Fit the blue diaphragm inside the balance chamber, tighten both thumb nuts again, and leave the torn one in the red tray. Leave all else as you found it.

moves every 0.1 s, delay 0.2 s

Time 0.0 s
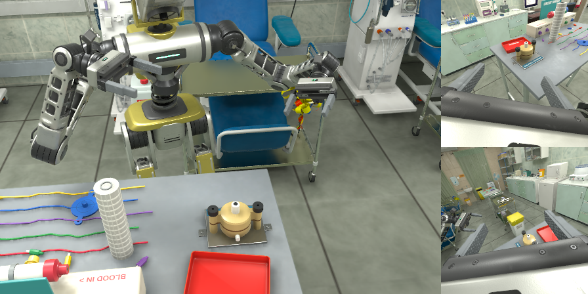C538 R458617463593513465465499406110e379676478 L560666501457531415420530551110e555689600

hold
B500500495
B500500481
B500500463
R498500500 L499500499 B500500448
B500500439
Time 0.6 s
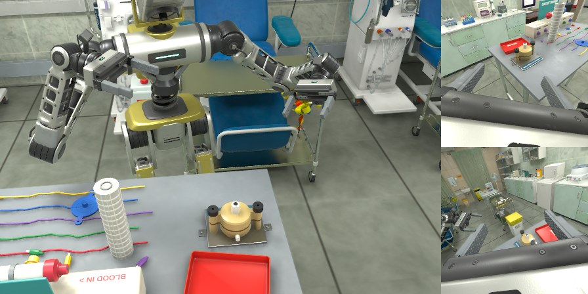C538 R453617463591513460460499408110e374676482 L556666495453531418423530556110e557689594

R499500500 L499500499 B500500435
B500500437
B500500446
B500500460
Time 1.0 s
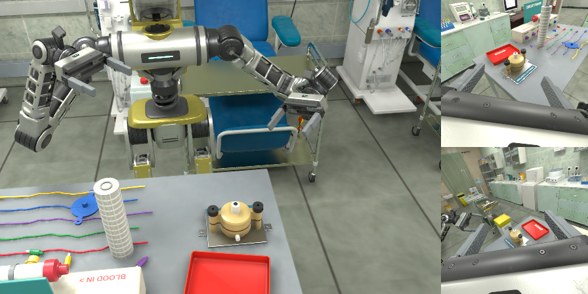C538 R435617463583513446445499416110e362676493 L542666478440531427433530568110e559689579

R501500500 L501500501 B500500478
hold
R502500500 L502500501
hold
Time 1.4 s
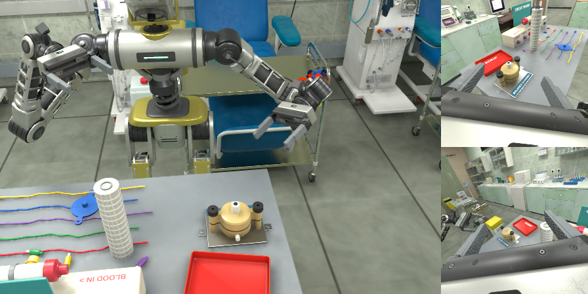C538 R424617465577513438437499422110e353676505 L532666469433531433440530574110e559689565

hold
hold
R483500512 L499501492501501496460
R467500524 L497503484501502491460
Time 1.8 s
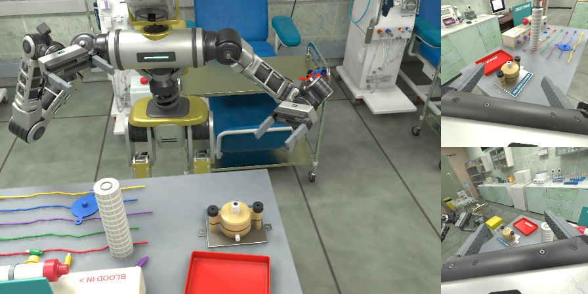C538 R425617465577513438437499422110e353676504 L533666470433531433440530574110e559689565

R459501529 L495504478502504484460
R460501529e486509523 L495506475503506479471
R460500529e491509519 L496507473504508476500
R463500527e494507515 L497508475504508477500
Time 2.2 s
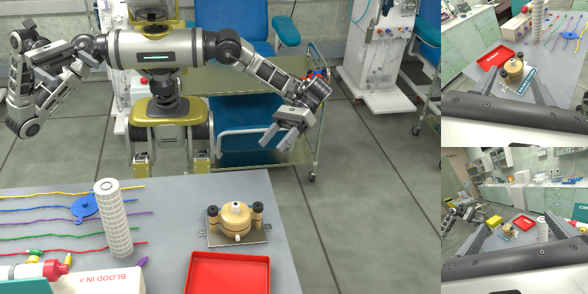C538 R411617475577513438437499422110e347678512 L531668462436544437449537578050e565683560

R476501517 L499507481503506482500
L500506488502504489500
R500500501 L500504494501503494500
L500502498501501498500
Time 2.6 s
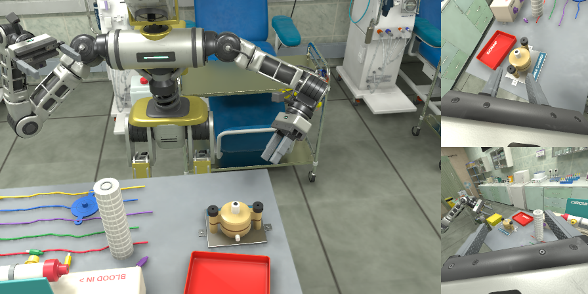C538 R399617484577513438437499422110e344681518 L530671452447566446471545584045e572667545

hold
hold
L497502495501502496500
L494505490502505492500
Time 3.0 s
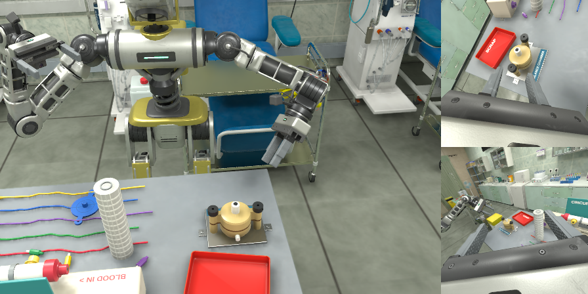C538 R399617484577513438437499422110e344681518 L530672452448567447473545585045e572667544

L492507487504508486500
L493509486506511480500
L494509486507514478500
L494510487508515478500
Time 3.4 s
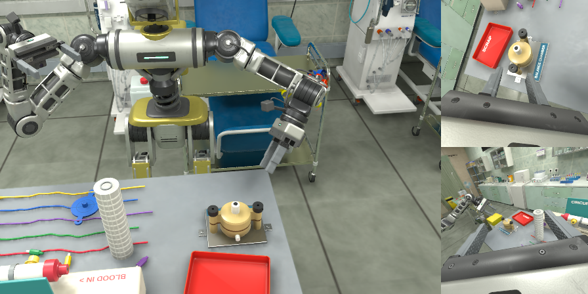C538 R399617484577513438437499422110e344681518 L527674447457579457492544590045e568666531

L494510488509515479500
L494510489510516479500
L495511490512517480500e478482466
L496512490512517482500e480477470
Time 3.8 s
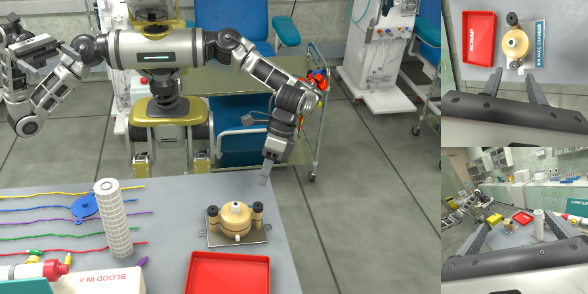C538 R399617484577513438437499422110e344681518 L525679442477595477525529593045e559661514

L497513491511515485500e483476476
L497514493510512488500e484481481
L498514496507508492500e490487489
L499513498e497494496
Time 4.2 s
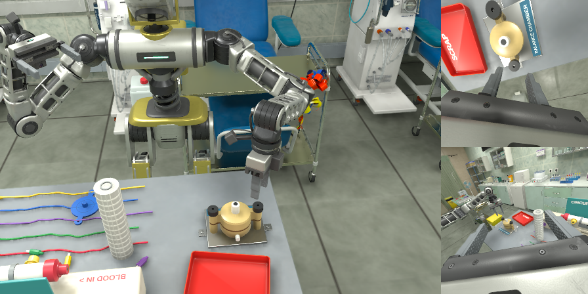C538 R399617484577513438437499422110e344681518 L523684438497600497549504587045e551652503

R500500500 L500508500500501499500
L501503500500500500500
hold
hold
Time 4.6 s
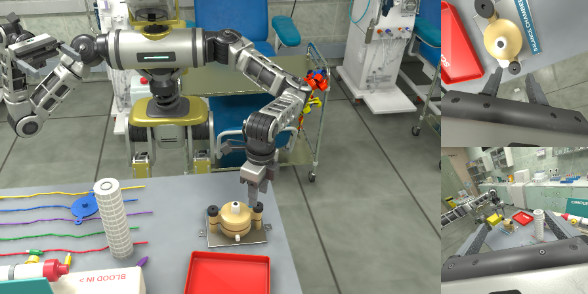C538 R399617484577513438437499422110e344681518 L523688437500600500552500585045e551650502

L499507500500523500500
L500514500500547500500
L501517500500557500500
L500516500500557500500
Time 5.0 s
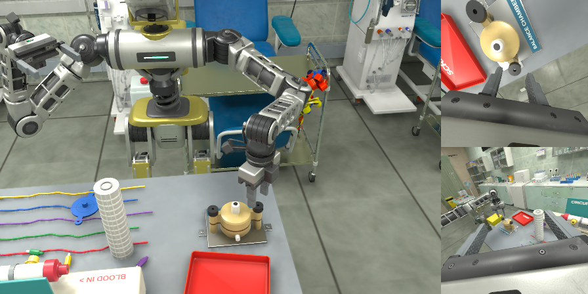C538 R399617484577513438437499422110e344681518 L523690437500600500570500571045e551650502

L499513500500557500500
L500510500500553500460
L500505499499534500460
L500501500500513500472
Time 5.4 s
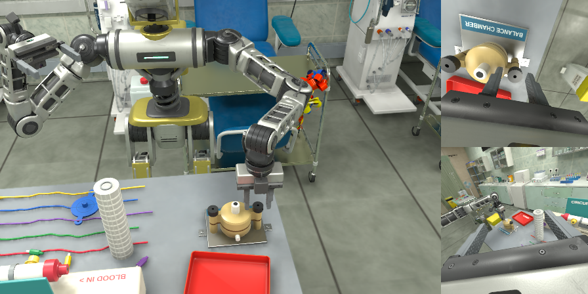C538 R399617484577513438437499422110e344681518 L523696437500600500600500496042e551651503

hold
hold
hold
L499501500500475500500
L499501500500450500500
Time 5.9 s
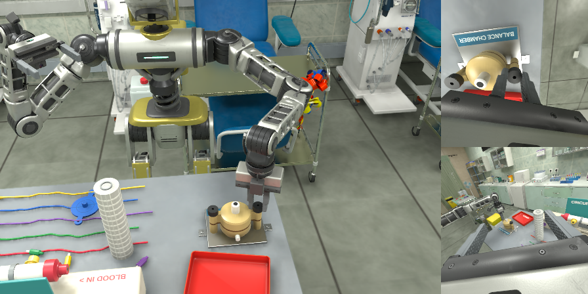C538 R399617484577513438437499422110e344681518 L523697437500600500597500476025e552651503

L499501500500439500500
L499501500500439501500
L499501500500439501500e498508500
L499501500500439500500
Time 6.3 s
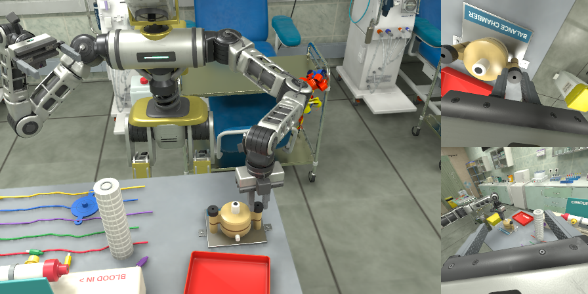C538 R399617484577513438437499422110e344681518 L523697437500600500595500532025e551652503

L499501500500439500500
L499501500500439501500
L500501500500438500500
L500501500500438500500
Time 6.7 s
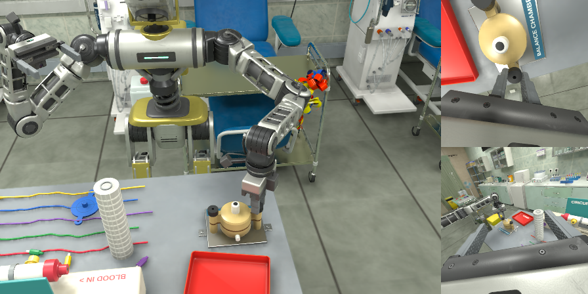C538 R399617484577513438437499422110e344681518 L523697437500600500524500597025e550655503

L500501500500439500500
L499501500500440500500
L499501500500439500500e496509500
L499501500500439500500
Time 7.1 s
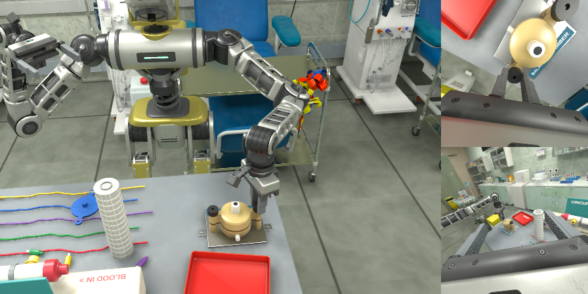C538 R399617484577513438437499422110e344681518 L523697437500600500448500585025e550656503

L499501500500439500500e500501501
L500501500500440500500
L500501500500440500500
L499501500500439500500e500501500
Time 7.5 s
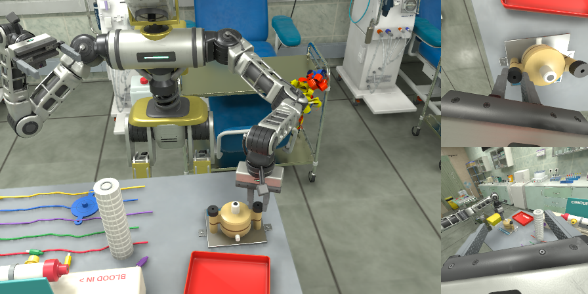C538 R399617484577513438437499422110e344681518 L523696437500600500400500501025e549658503

L499501500500439500500
L499501500500439500500
L499501500500439500500e499502500
L499501500500440500500e502497501
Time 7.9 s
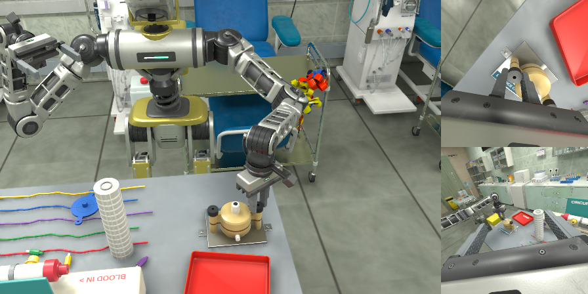C538 R399617484577513438437499422110e344681518 L523696437500600500437500423025e549659503

L499501500500440500500
L499501500500439500500
L499501500500439500500
L499501500500444500500
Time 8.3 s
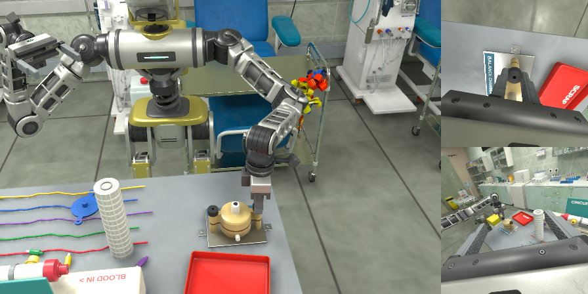C538 R399617484577513438437499422110e344681518 L523696437500600500521500402025e549659503

L499501500500464500500
hold
L499501500500498500500
hold
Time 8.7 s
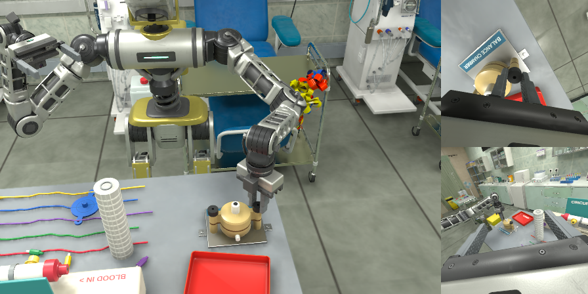C538 R399617484577513438437499422110e344681518 L523696437500600500575500434025e548660502

L499501500500501500514
L499501500500504500500
L500500500500511500500
L501499500500530500500
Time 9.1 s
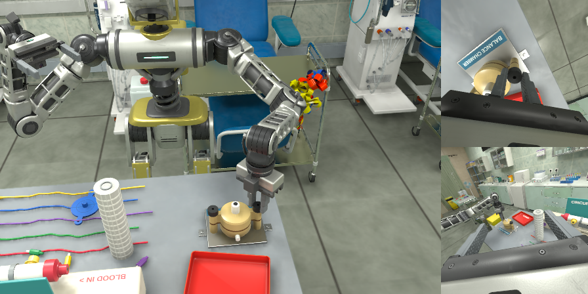C538 R399617484577513438437499422110e344681518 L523697437500600500576500435039e548661502

L501499499500549500500
L500500500500557500500
L500500500500559500500
L500500500500560500500
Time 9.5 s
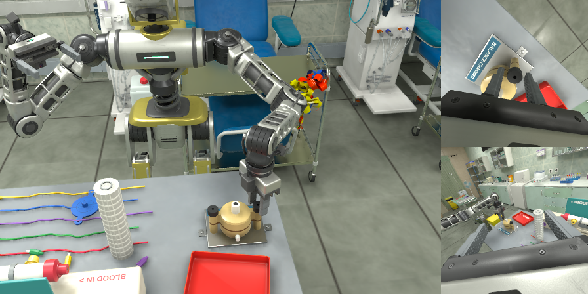C538 R399617484577513438437499422110e344681518 L523697437500600500533500406039e549658502

L501500500499559500500
L500500500500559500500
L500500500500560500500
L500500500500560500500
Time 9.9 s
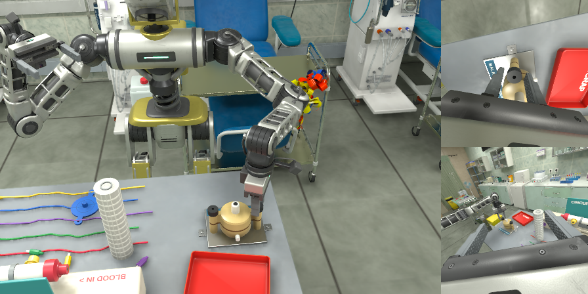C538 R399617484577513438437499422110e344681518 L523697437500600500459500409039e550657503

L500500500500559500500
L500500500500559500500
L500500500500559500500
L500500500500560500500
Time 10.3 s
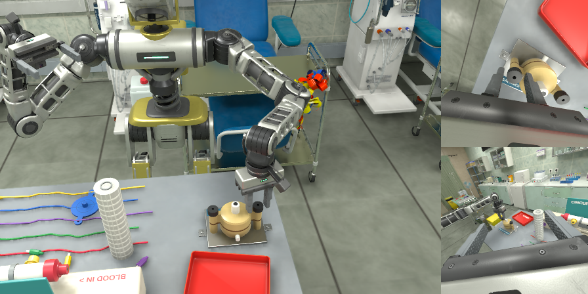C538 R399617484577513438437499422110e344681518 L523697437500600500401500484039e551654503

L500500500500560500500
L500500500499559500500
L500500500500559500500
L500500500500559500500
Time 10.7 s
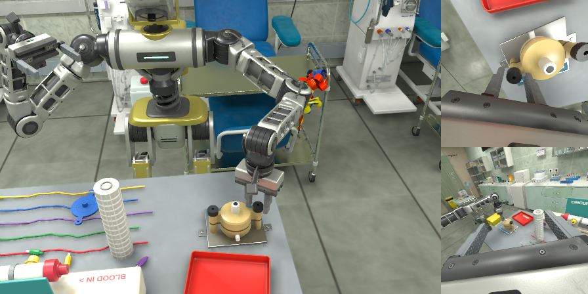C538 R399617484577513438437499422110e344681518 L523697437500600500425500566039e552652503

L500500500500560500500
L500500500500560500500
L500500499500559500500
L500501500500559500500
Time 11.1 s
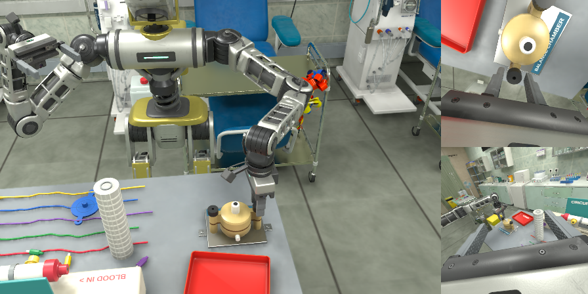C538 R399617484577513438437499422110e344681518 L523697437500600500503500600039e552650503

L500501500500560500500
L500500500500560500500
L500500500500559500500
L500500500500559500500
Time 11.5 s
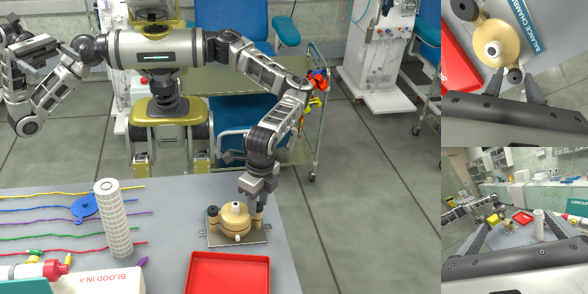C538 R399617484577513438437499422110e344681518 L523697437500600500579500561039e552649503

L500500500500555500461
L500500500500535500500
L500500500500513500500
hold
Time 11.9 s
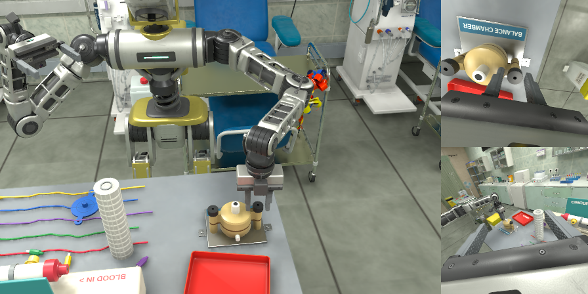C538 R399617484577513438437499422110e344681518 L523697437500600500599500485026e552648503

L500500500500496500500
L500500500500475500500
L500500500500453500500
L499500500500442500500
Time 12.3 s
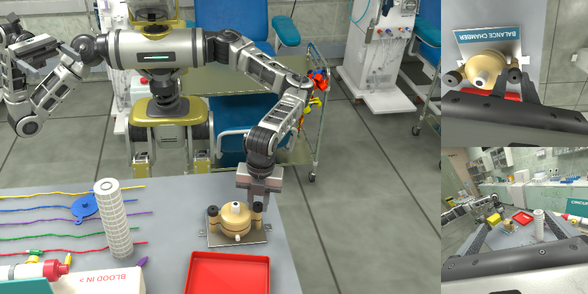C538 R399617484577513438437499422110e344681518 L523697437500600500599500487025e552648503

L499500500500440500500
L499500500500439500500
L499500500500439500500
L499500500500439500500
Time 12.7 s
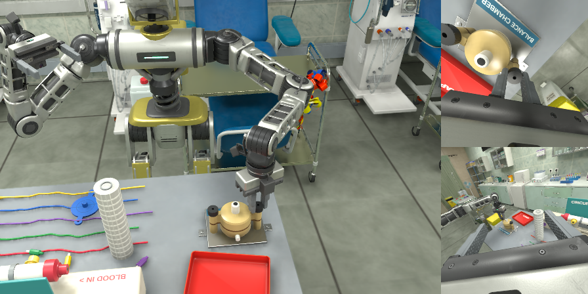C538 R399617484577513438437499422110e344681518 L523697437500600500576500565025e552649503

L499500500500439500500
L499500500500439500500
L499500500500440500500
L499500500500440501500
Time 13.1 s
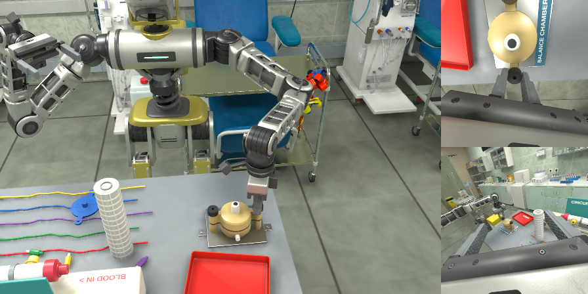C538 R399617484577513438437499422110e344681518 L523697437500600500496500600025e552651503

L499500500500439501500
L499500500500439501500
L499500500500439501500
L499499500500439501500e497508499
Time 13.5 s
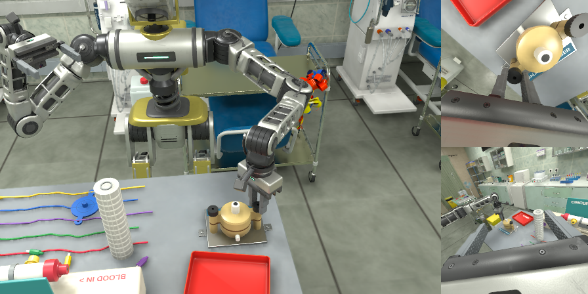C538 R399617484577513438437499422110e344681518 L523697437500600500420500559025e551652503

L499499500500439501500
L499499500500439501500
L499499500500439501500
L499499500499439501500
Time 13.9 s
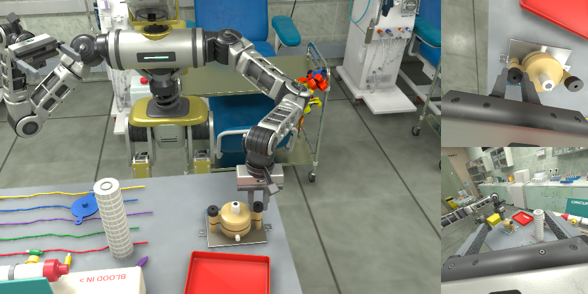C538 R399617484577513438437499422110e344681518 L523697437500600500403500474025e550655503

L500499500499440500500
L500499500500440500500
L500499500499439500500
L500499500499439500500
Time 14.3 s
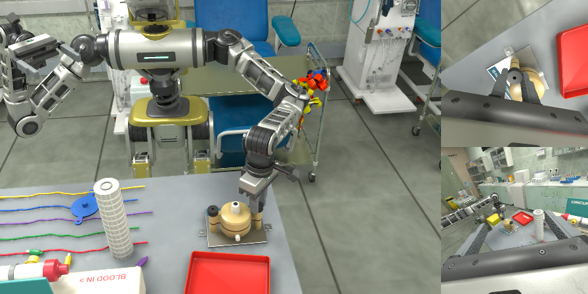C538 R399617484577513438437499422110e344681518 L523697437500600500460500409025e549657503

L500499500500439500500
L500499500499439500500
L500499500499443500500
L500499500500464500500
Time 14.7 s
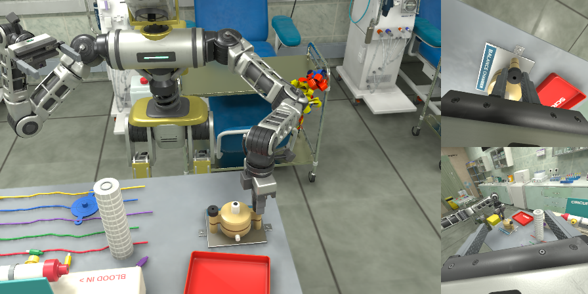C538 R399617484577513438437499422110e344681518 L523697437500600500547500412025e548659503

hold
L500499500500498500500
hold
L500499500500501500514
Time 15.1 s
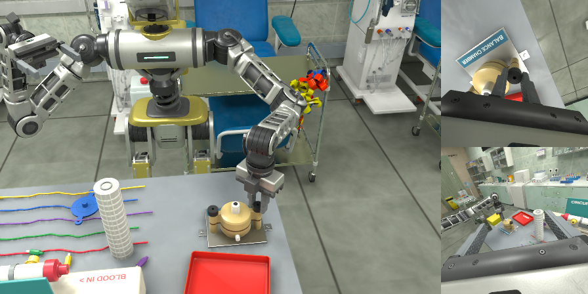C538 R399617484577513438437499422110e344681518 L523697437500600500579500439025e548660502

L500499500500504500500
L500500500500511500500
L500501500500530500500
L500501500500549500500
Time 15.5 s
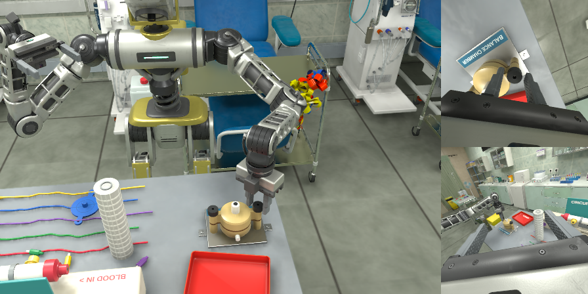C538 R399617484577513438437499422110e344681518 L523696437500600500577500436039e548660502

L500500500500558500500
L500500500500559500500
L500500500499560500500
L500500500499560500500
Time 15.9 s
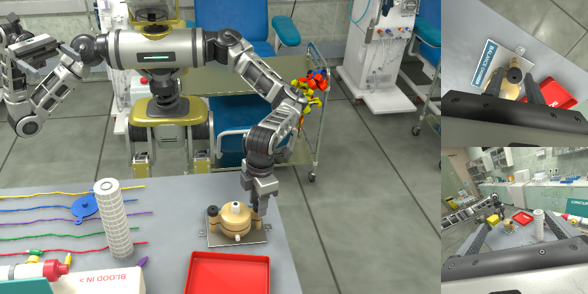C538 R399617484577513438437499422110e344681518 L523697437500600500516500401039e549657502

L500500500500560500500
L500500500500560500500
L500500500500560500500
L500500500500560500500
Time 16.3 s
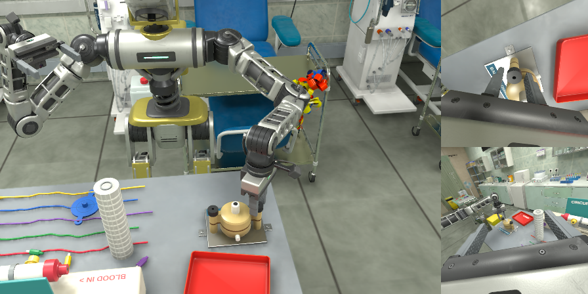C538 R399617484577513438437499422110e344681518 L523697437500600500434500425039e550655503

L500499500500560500500
L500500500499560500500
L500500500499560500500
L500500500500560500500
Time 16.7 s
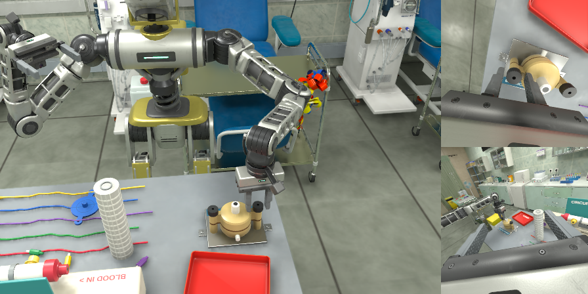C538 R399617484577513438437499422110e344681518 L523696437500600500400500503039e551653503

L500500500500560500500
L500500500500560500500
L500500500500560500500
L500500500500560500500
